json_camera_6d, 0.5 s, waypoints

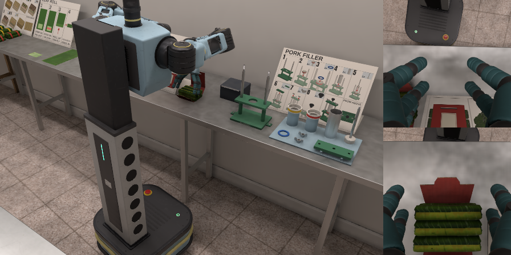R -27 -195 1735, -25 95 18, -83 -30 46, 108, tips 19 -62 132, 19 63 131, -19 63 131, -19 -63 131. L -177 -256 1712, -17 94 30, -84 -30 46, 49, tips 19 33 131, 19 -33 131, -19 -33 131, -19 33 131. Base. Camera 1639, 0 -83 -55
{"right": {"position": [-0.027, -0.195, 1.735], "rotation": [-0.491, 0.035, -0.870, -0.835, -0.305, 0.459], "gripper": 0.108, "thumb": [0.019, -0.062, 0.132], "index": [0.019, 0.063, 0.131], "middle": [-0.019, 0.063, 0.131], "ring": [-0.019, -0.063, 0.131]}, "left": {"position": [-0.177, -0.256, 1.712], "rotation": [-0.521, 0.173, -0.836, -0.836, -0.299, 0.459], "gripper": 0.049, "thumb": [0.019, 0.033, 0.131], "index": [0.019, -0.033, 0.131], "middle": [-0.019, -0.033, 0.131], "ring": [-0.019, 0.033, 0.131]}, "base": [0.000, 0.000, 0.000]}

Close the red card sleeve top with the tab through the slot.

{"right": {"position": [-0.061, -0.161, 1.697], "rotation": [-0.546, 0.566, -0.618, -0.834, -0.300, 0.462], "gripper": 0.067, "thumb": [0.019, -0.040, 0.132], "index": [0.019, 0.042, 0.132], "middle": [-0.019, 0.040, 0.131], "ring": [-0.019, -0.041, 0.131]}, "left": {"position": [-0.144, -0.267, 1.712], "rotation": [-0.523, 0.166, -0.836, -0.834, -0.300, 0.463], "gripper": 0.050, "thumb": [0.019, 0.033, 0.131], "index": [0.019, -0.034, 0.131], "middle": [-0.019, -0.034, 0.131], "ring": [-0.019, 0.033, 0.132]}, "base": [0.000, 0.000, 0.000]}
